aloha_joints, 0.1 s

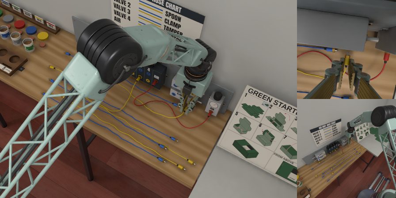R joints 24 47 83 0 50 -18, 846 -357 913, -1 0 -100, -10 -99 0, 11. Torso joints 86. Base. Camera 33 -484 2098, 54 20 -82, 42 -91 5
[0.412, 0.824, 1.454, -0.003, 0.874, -0.309, 0.06, 0.086, 0.000, 0.000, 0.000]

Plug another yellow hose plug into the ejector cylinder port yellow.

[0.411, 0.828, 1.448, 0.001, 0.862, -0.314, 0.00, 0.086, 0.000, 0.000, 0.000]
